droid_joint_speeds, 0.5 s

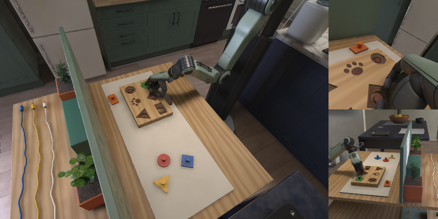R joints 22 12 115 -31 -99 65, 541 -283 57, 28 -2 -96, -7 -100 0, 17, tips 22 30 129, 23 80 131, 8 52 86, -14 48 77. Torso joints 633. Base. Camera 1073 103 748, -54 -32 -78, -57 82 6

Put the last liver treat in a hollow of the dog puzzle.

[-0.45, -0.24, 0.18, -0.38, -0.20, 0.82, 0.80, 0.000, 0.001, -0.002, -0.001, 0.004, 0.000, 0.000, 0.000, 0.003, 0.000, 0.000, 0.002, 0.000, 0.000, 0.000, 0.000]
